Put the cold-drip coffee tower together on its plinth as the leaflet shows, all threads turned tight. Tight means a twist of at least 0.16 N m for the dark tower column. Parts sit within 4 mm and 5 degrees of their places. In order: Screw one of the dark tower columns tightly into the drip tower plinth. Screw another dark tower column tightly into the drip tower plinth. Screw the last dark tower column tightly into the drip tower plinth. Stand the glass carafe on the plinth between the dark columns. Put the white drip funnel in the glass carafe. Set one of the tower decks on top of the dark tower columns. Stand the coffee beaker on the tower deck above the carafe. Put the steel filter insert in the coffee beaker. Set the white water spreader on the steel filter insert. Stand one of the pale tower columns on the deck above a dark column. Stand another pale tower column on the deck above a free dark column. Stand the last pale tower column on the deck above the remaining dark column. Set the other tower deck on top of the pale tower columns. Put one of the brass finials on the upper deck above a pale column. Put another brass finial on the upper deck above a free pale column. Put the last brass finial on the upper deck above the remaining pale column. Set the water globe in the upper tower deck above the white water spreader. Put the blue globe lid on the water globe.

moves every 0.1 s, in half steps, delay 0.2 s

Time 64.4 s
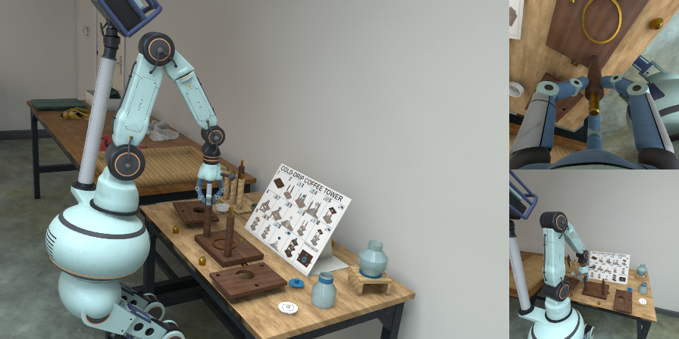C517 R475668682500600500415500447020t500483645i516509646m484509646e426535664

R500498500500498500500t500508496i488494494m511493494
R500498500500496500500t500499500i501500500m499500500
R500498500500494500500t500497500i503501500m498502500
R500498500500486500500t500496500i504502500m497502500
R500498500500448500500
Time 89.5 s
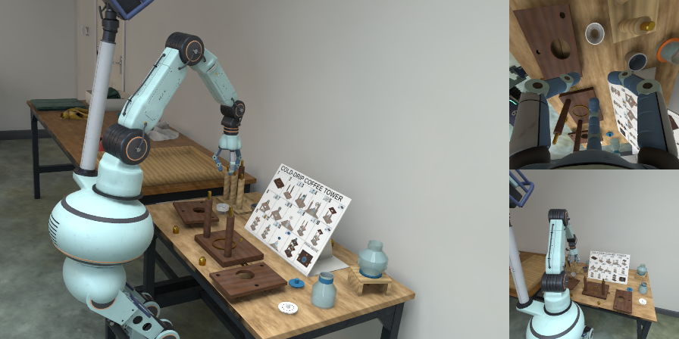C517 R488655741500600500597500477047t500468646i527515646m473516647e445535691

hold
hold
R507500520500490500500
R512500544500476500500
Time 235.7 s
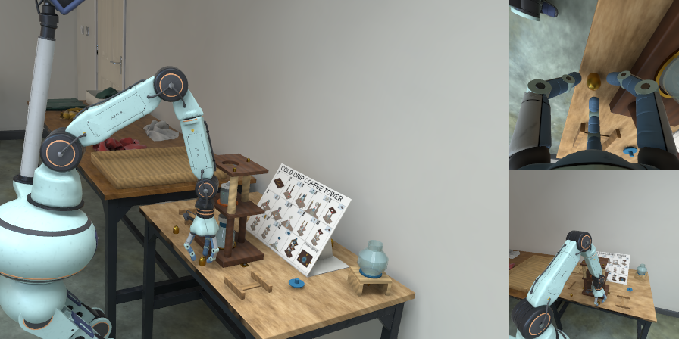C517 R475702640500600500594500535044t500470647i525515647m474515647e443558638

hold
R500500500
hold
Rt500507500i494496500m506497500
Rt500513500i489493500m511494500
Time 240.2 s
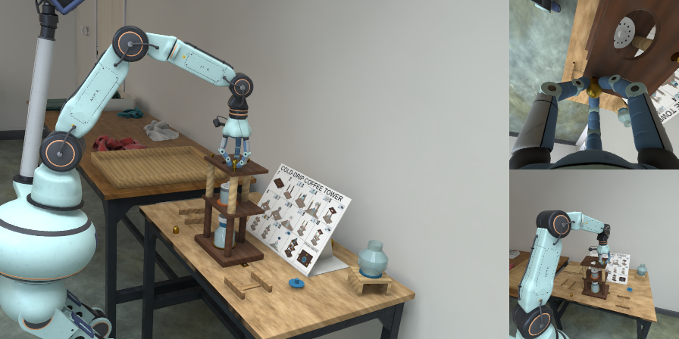C517 R496619648500600500593500538017t500485646i514508646m485509646e414530633

R500516500
R500510500
hold
hold
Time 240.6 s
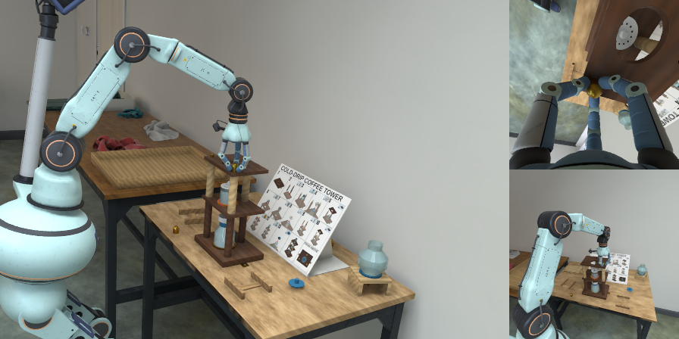C517 R496623648500600500593500538017t500485646i514508646m485509646e415531633

R500502500t500507497i491495496m510494495
R500500500t500499500i499500500m501500500
Rt500498500i502501500m498501500
Rt500496500i503502500m497502500
Rt500491500i508505500m492504500
Rt500490500i508505500m492505500
Rt500493500i506503500m495503500
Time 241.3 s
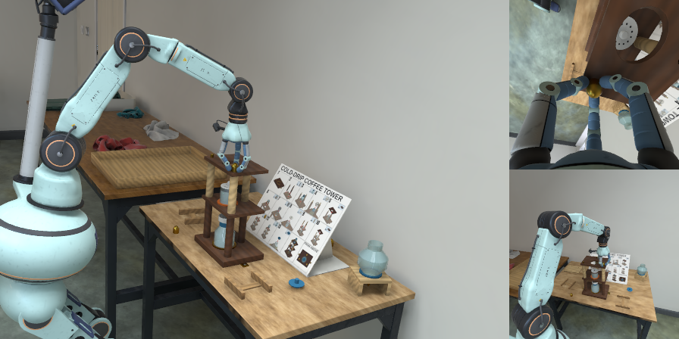C517 R496622648500600500593500538021t500482646i516509646m483510647e415531633

Rt500498500m499501500
R500480500t500497500i503502500m498501500
R498456499
R489448504
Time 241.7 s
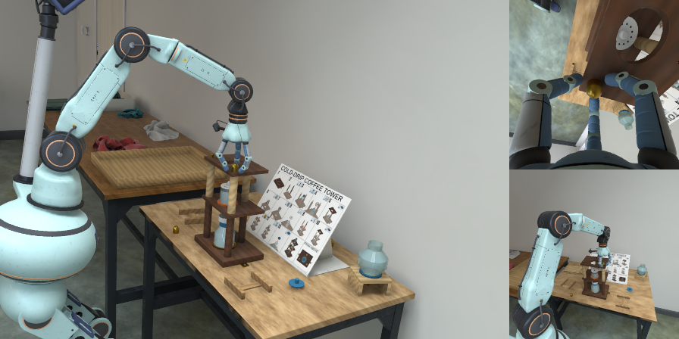C517 R496623648500600500593500538038t500473646i523513646m476514647e415531633

R474454511
R449480522i501500500
R422508534500498500500
R403532543500496500500
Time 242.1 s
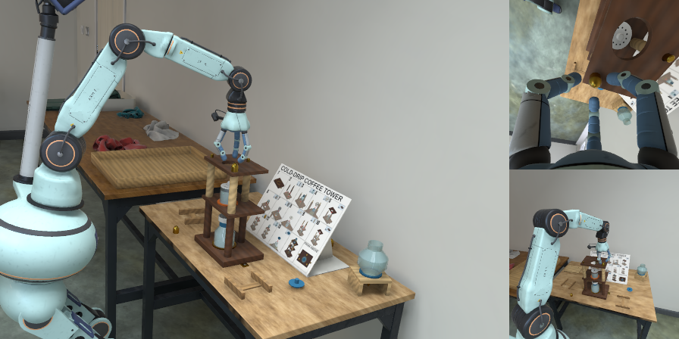C517 R493613649500600500593500538043t500470646i525515646m474515647e410528633

R396546549500496500500
R399556559502494501500
R407558569501494503500
R420558581501494503500
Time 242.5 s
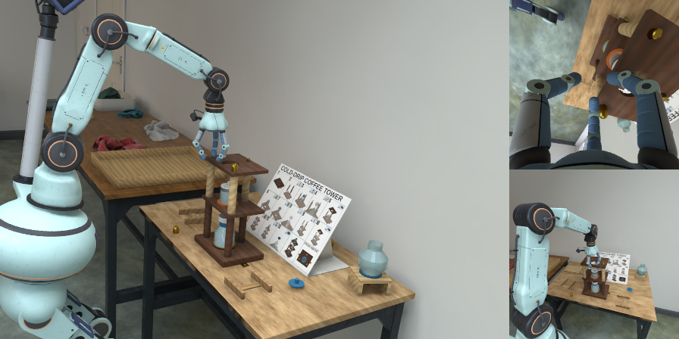C517 R473619657501600500592499540044t500470646i526515646m474515647e396523632

R433558591502492501500
R445558592502490501500
R456556588501492503500
R470560574502492501500
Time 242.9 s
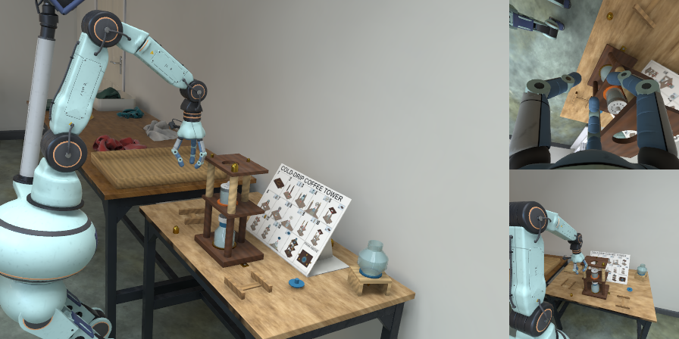C517 R457630671501600500590500544044t500470646i526515646m474515647e392522635

R478572562502492501500
R482588553502492501500
R486602544502492501500
R488612532502494501500
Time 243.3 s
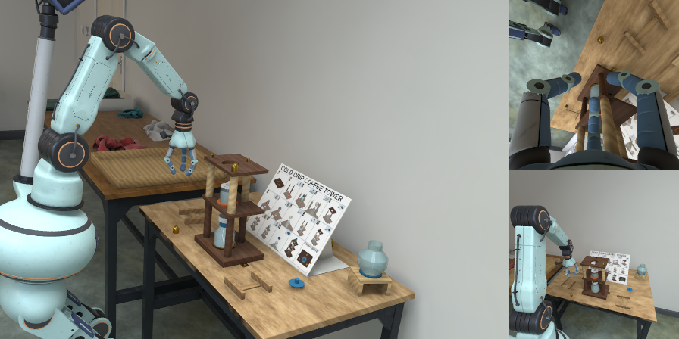C517 R448643689501600500587500550044t500470646i526515646m474515647e399526644

R493622521502496501500
R496628514501496498500
R499624506501496498500
R499604502
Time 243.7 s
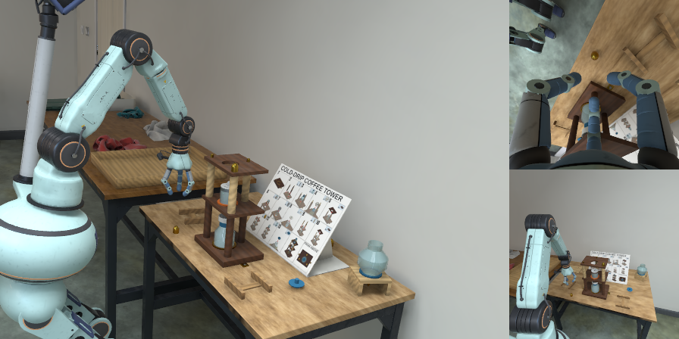C517 R444669697499600500584501554044t500470646i526515646m474515647e410537658

R501578498
R500542500
R500516500
hold
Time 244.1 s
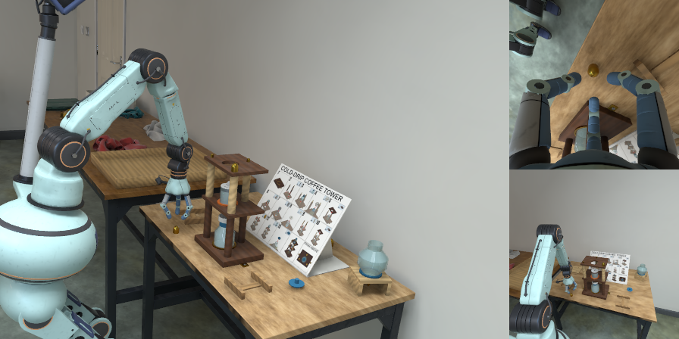C517 R444692698500600500583500556044t500470646i526515646m474515647e420551669

hold
R501516498500498500500
R502534496
R499540497
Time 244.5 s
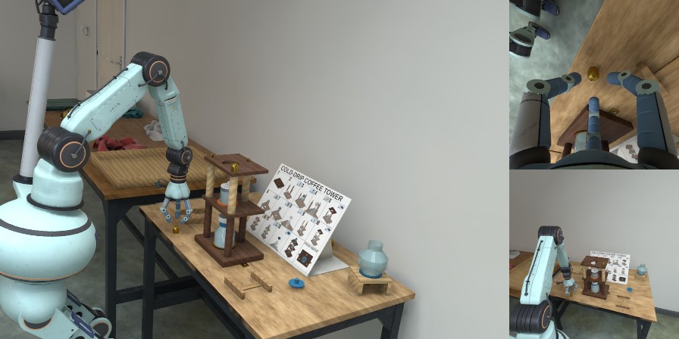C517 R444694698500600500583500556044t500470646i526515646m474515647e421552670

R500536500
R500530500
R500526500
R500516500
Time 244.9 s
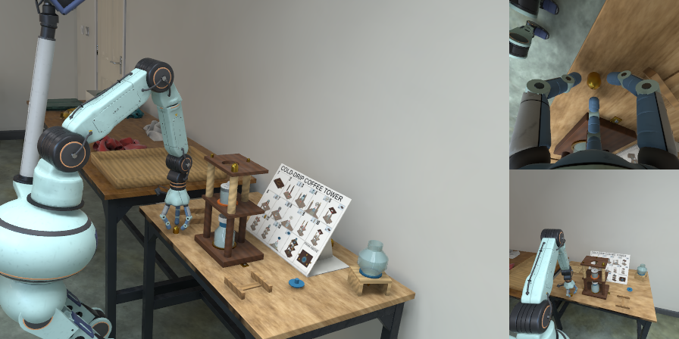C517 R444702698500600500583500556044t500470646i526515646m474515647e424558673

hold
hold
hold
Rt500511500i490494500m511494500
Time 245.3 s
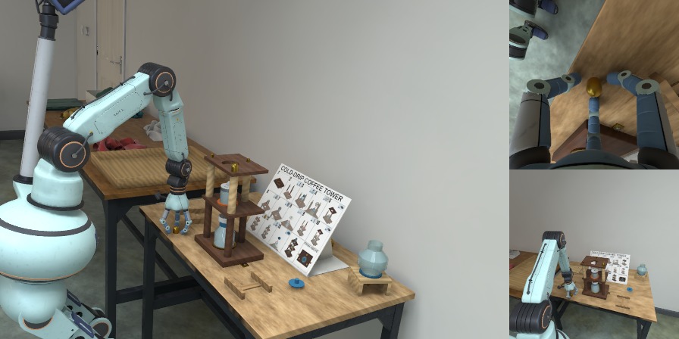C517 R444706698500600500583500556044t500470646i526515646m474515647e425561674

hold
R502500501t500512500i490494500m511494500
Rt500503500i497499499m502499499
Rt500505498i493496497m507496497
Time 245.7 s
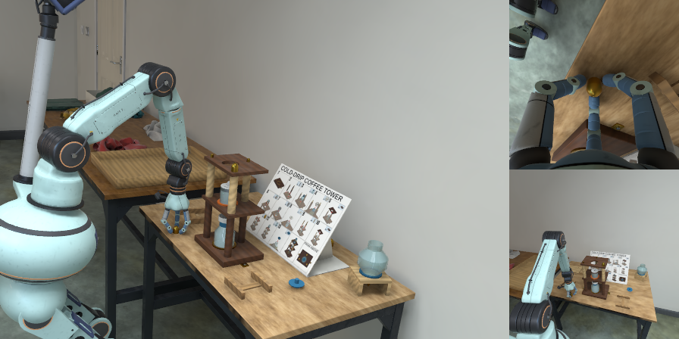C517 R444706698500600500583500556029t500478647i520511647m481511647e425561674

Rt500509496i488493494m512493493
Rt500513494i484490491m517490490
hold
R500494500t500512494m516491491
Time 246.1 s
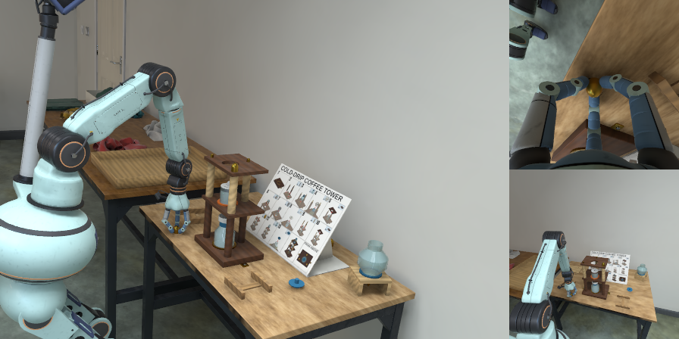C517 R444706698500600500583500556018t500483646i515508646m485508646e425561674

R500488500i484492492
R498478499i484492491m517490490
R498464499t500513494
R500460500i483492491
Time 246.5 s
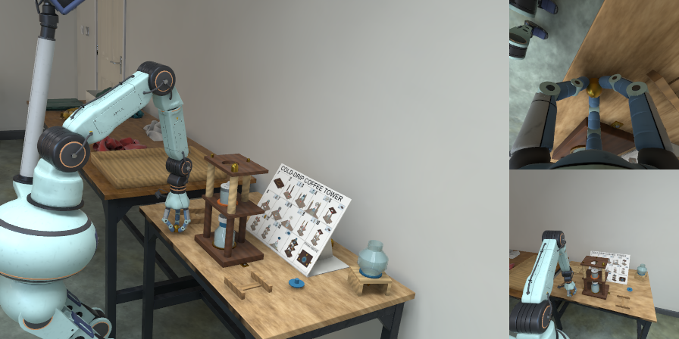C517 R444704698500600500583500556017t500483646i515508646m486508646e425560674

R500468500
R500480500
hold
hold
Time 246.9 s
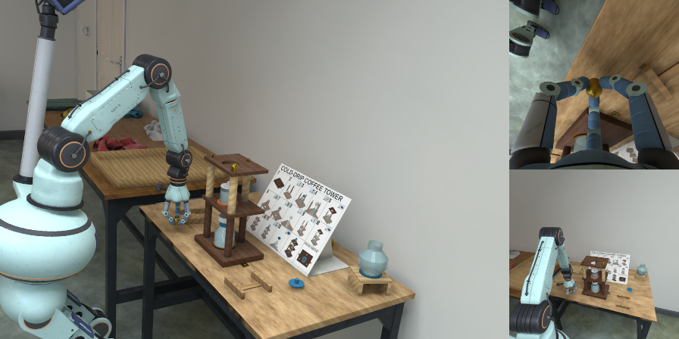C517 R444696698500600500583500556017t500484646i515508645m486508646e422554671

hold
R502494501
R504480502e502480501
R504462502e503460503
R505450504e503448503
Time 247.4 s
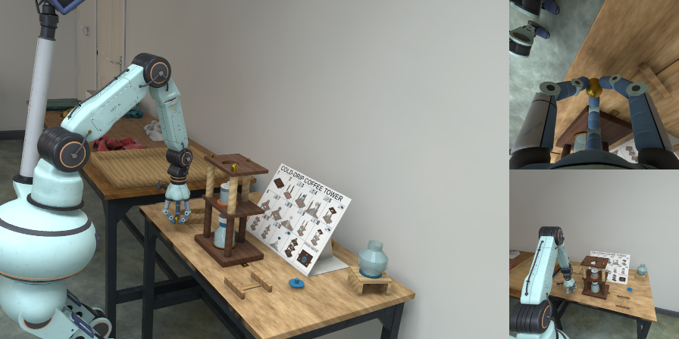C517 R444695698500600500583500556017t500484646i515508645m486508646e421553670

R504452502500500500500e503448503
R500454500e506450507
R496466498e512458514
R494484498e516472520
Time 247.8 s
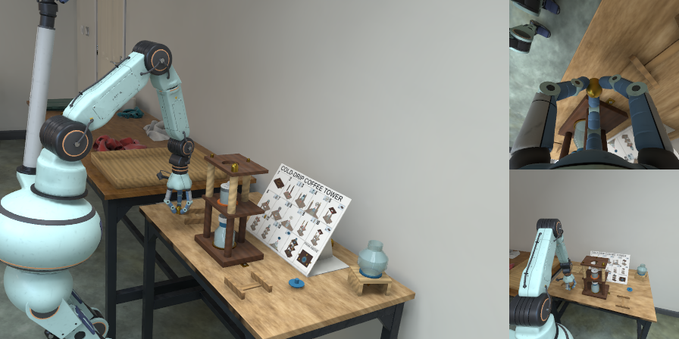C517 R445684698501600500583499556017t500484646i515508645m486508646e422543671

R494500498
hold
R493502495499500502500
hold
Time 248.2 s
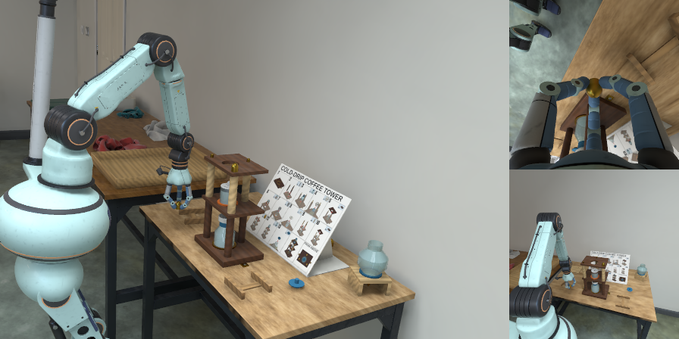C517 R444682698500600500583500556017t500484646i515508645m486508646e424536674

hold
R504478502
R502452501
R498418499
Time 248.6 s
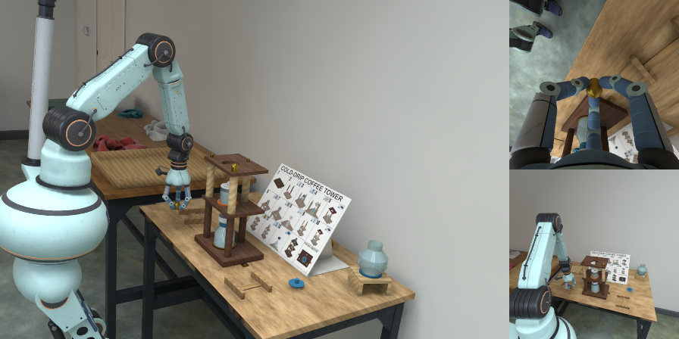C517 R444681698500600500583500556017t500484646i515508645m486508646e424537674

R498392499
R501382498
R503380499
R505384498
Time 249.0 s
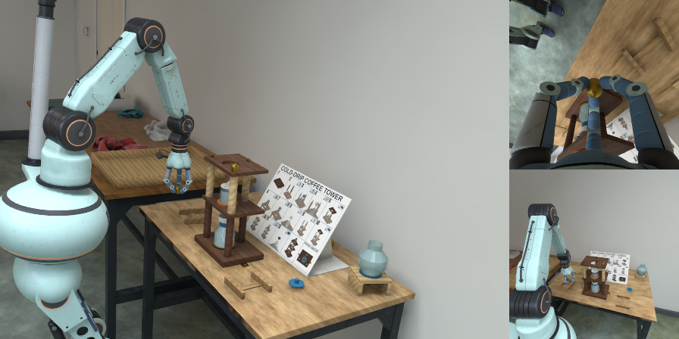C517 R444661698500600500583500556017t500484646i515508645m486508646e416526666

R511390496500500500500
R517402492
R522412490
R527422488
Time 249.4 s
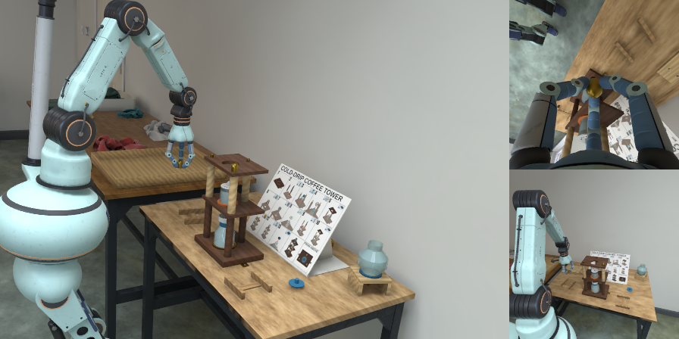C517 R445637697500600501583499556017t500484646i515508645m486508646e405513653

R535434484
R540448482
R545460480
R551470476
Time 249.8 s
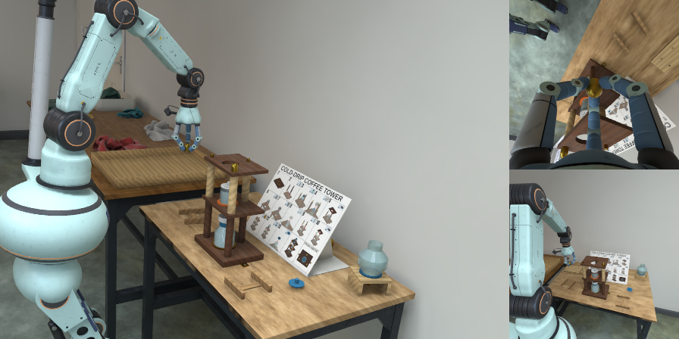C517 R452621694500600501583500556017t500484646i515508645m486508646e400509645

R559480473
R576486465
R586490461t500513493
R572500468
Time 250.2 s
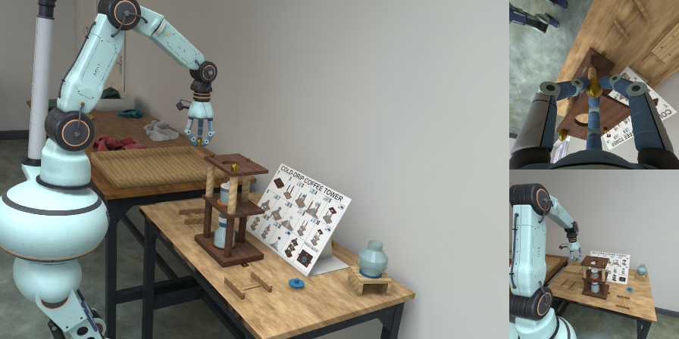C517 R464615689500600501583500556017t500484646i515508645m486508646e402509643

R546508478
R521506492499500497500
R505502498
hold
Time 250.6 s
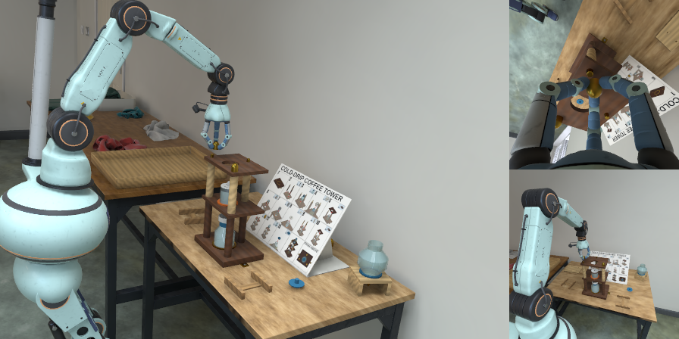C517 R477615683499600501583500556017t500484645i514508645m486508646e410512644

hold
R486508498
R476516496
R479516498
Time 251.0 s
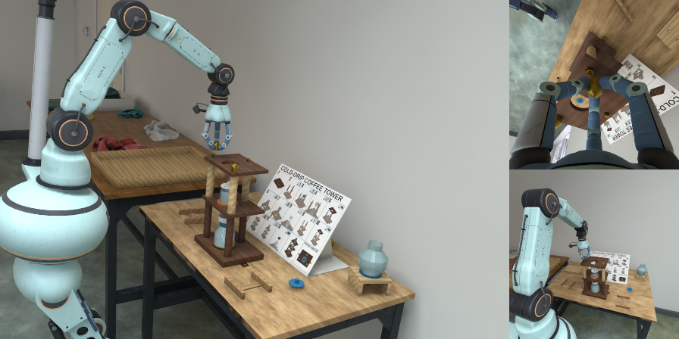C517 R478616683500600500583499556017t500484645i514508645m486508646e410513644

R494514499
R500514500
R500516500
R500518500
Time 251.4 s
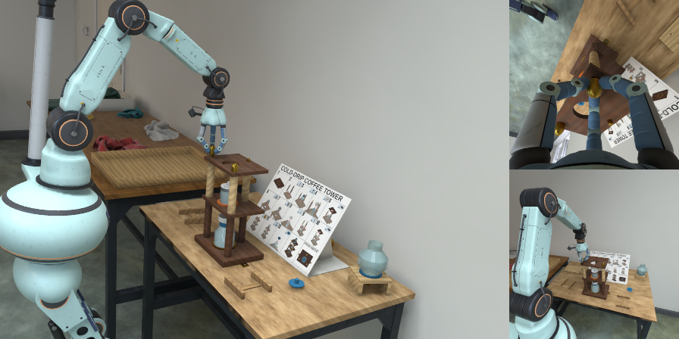C517 R474619682501600500583499556017t500484645i514508645m486508646e409512644

R500516500
R500510500
hold
hold
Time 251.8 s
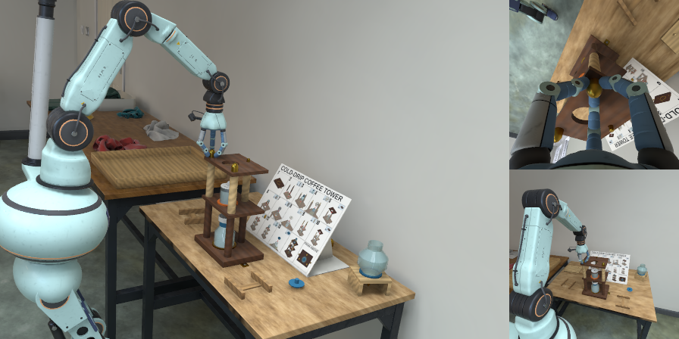C517 R474623682500600500583500556017t500484645i514508645m486508646e411513645

R500500500t500507497i491496496m509494496
R500498500t500500501i499500500m501500500
Rt500498500i502501500m498501500
Rt500496500i504502500m497502500
Rt500492500i507504500m493504500
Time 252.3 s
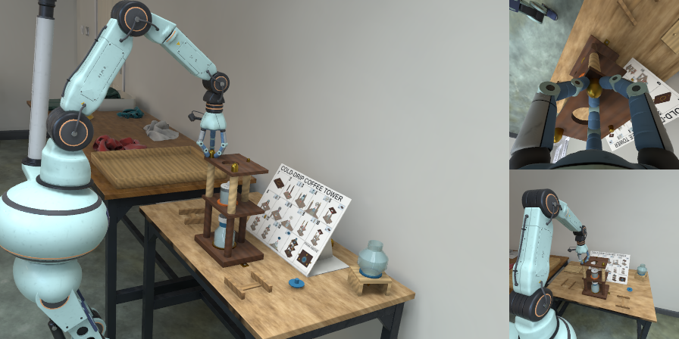C517 R474623682500600500583500556018t500484645i515509646m485509646e411513645

Rt500491500i507504500m493504500
Rt500494500m495503500
R500496500t500495500i505503500m495503500
R500474500
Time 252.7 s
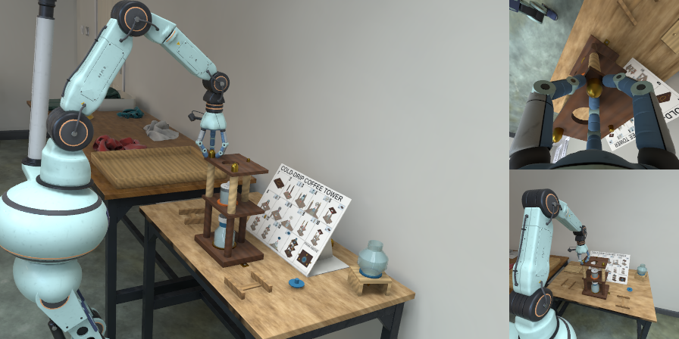C517 R474623682500600500583500556030t500477646i520512646m480511646e411513645

R503452499500502500500
R512456497500510500500t500498500
R527472494500520500500
R548486490499534502500
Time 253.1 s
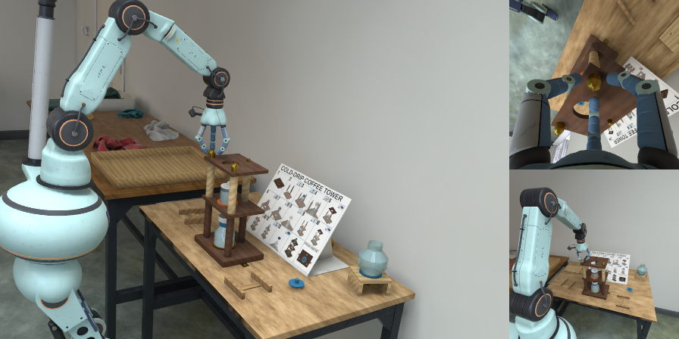C517 R474617682501600500583499556043t500471646i525515646m475515646e409512643

R563492485500542500500
R556498485500536500500
R539500491500524500500
R521500496
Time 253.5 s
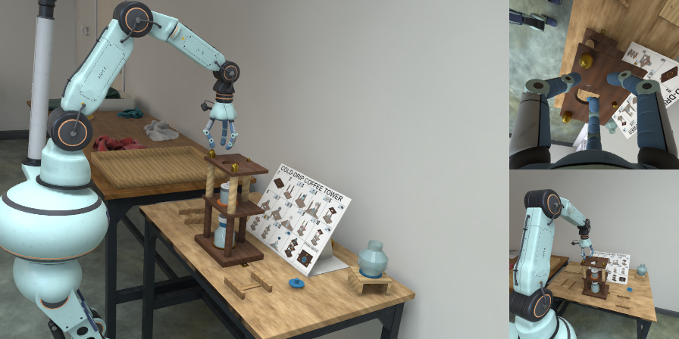C517 R484613680500600500594500535044t500470646i526515646m474515646e413514644

hold
hold
hold
B503499500
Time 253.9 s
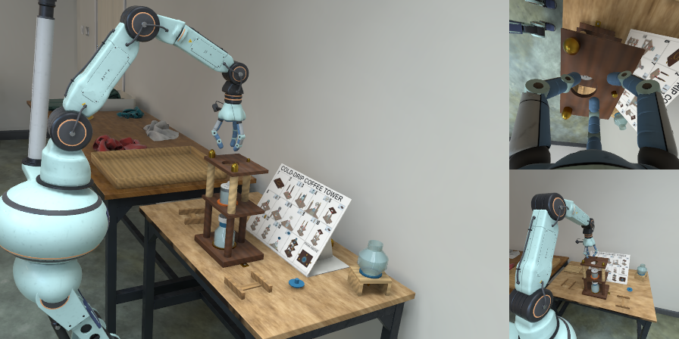C517 R489613679500600500597500525044t500470646i526515646m474515646e417516644

B510497500
R502500501500502500500 B521493500
B532489500
B542485500
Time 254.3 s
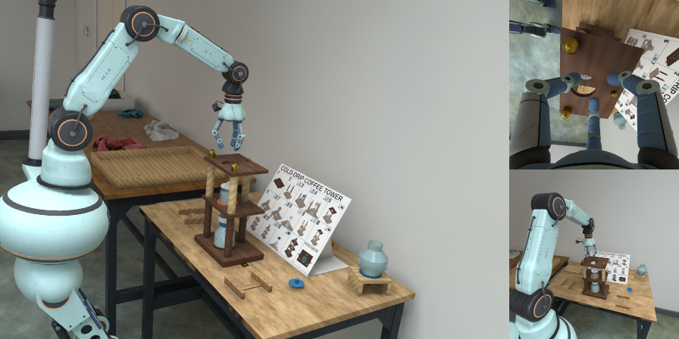C517 R490612679500600500597499525044t500470646i526515646m474515646e419516645

B549482500
B555480500
B559479500
B562478500
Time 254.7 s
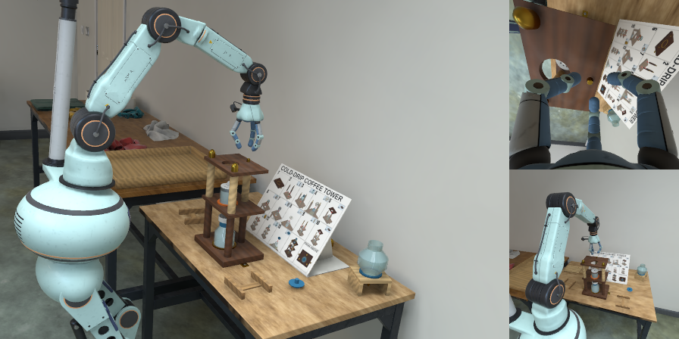C517 R505612683501600500597499524044t500470646i526515646m474515646e436516648

B562478500
B560479500
B555481500
B550482500
